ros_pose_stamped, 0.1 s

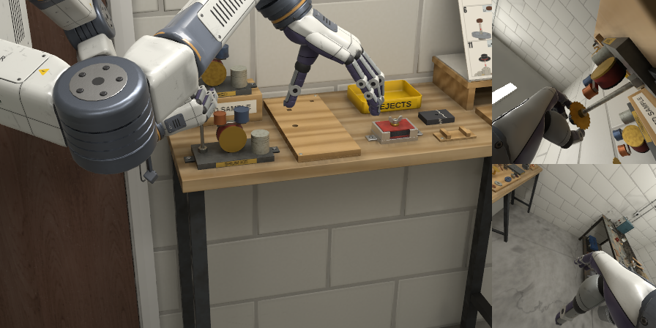R 621 -64 342, 0 0 -100, 100 0 0, 96, tips 15 -12 123, 21 106 124, 4 106 125, -13 107 122, -28 104 102. L 351 425 150, 17 96 24, -96 21 -17, 22, tips 15 -21 124, 15 -72 125, 6 -43 74, -10 -40 66, -22 -39 59. Base. Camera 603 -1065 757, -9 88 -46, 100 10 -2
right_pose: {position: {x: 0.6214, y: -0.0641, z: 0.3424}, orientation: {x: -0.707, y: -0.707, z: 0.000, w: 0.000}}
right_gripper: {position: 0.0960}
right_thumb: {thumb_x: 0.0150, thumb_y: -0.0120, thumb_z: 0.1231}
right_index: {index_x: 0.0211, index_y: 0.1056, index_z: 0.1242}
right_middle: {middle_x: 0.0040, middle_y: 0.1063, middle_z: 0.1253}
right_ring: {ring_x: -0.0125, ring_y: 0.1067, ring_z: 0.1216}
right_little: {little_x: -0.0281, little_y: 0.1044, little_z: 0.1022}
left_pose: {position: {x: 0.3513, y: 0.4246, z: 0.1499}, orientation: {x: -0.435, y: 0.434, z: 0.453, w: 0.646}}
left_gripper: {position: 0.0215}
left_thumb: {thumb_x: 0.0147, thumb_y: -0.0213, thumb_z: 0.1244}
left_index: {index_x: 0.0152, index_y: -0.0724, index_z: 0.1253}
left_middle: {middle_x: 0.0062, middle_y: -0.0433, middle_z: 0.0740}
left_ring: {ring_x: -0.0101, ring_y: -0.0403, ring_z: 0.0660}
left_little: {little_x: -0.0215, little_y: -0.0394, little_z: 0.0595}
base: {forward: 0.0000, left: 0.0000, turn_left: 0.000}

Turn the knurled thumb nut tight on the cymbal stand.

right_pose: {position: {x: 0.6214, y: -0.0642, z: 0.3424}, orientation: {x: -0.707, y: -0.707, z: 0.000, w: 0.000}}
right_thumb: {thumb_x: 0.0149, thumb_y: -0.0120, thumb_z: 0.1231}
left_pose: {position: {x: 0.3513, y: 0.4246, z: 0.1509}, orientation: {x: -0.435, y: 0.435, z: 0.452, w: 0.646}}
left_gripper: {position: 0.0175}
left_thumb: {thumb_x: 0.0147, thumb_y: -0.0263, thumb_z: 0.1244}
left_index: {index_x: 0.0152, index_y: -0.0674, index_z: 0.1253}
left_middle: {middle_x: 0.0061, middle_y: -0.0433, middle_z: 0.0741}
left_ring: {ring_x: -0.0101, ring_y: -0.0404, ring_z: 0.0660}
left_little: {little_x: -0.0213, little_y: -0.0394, little_z: 0.0595}
base: {forward: 0.0000, left: -0.0001, turn_left: -0.001}
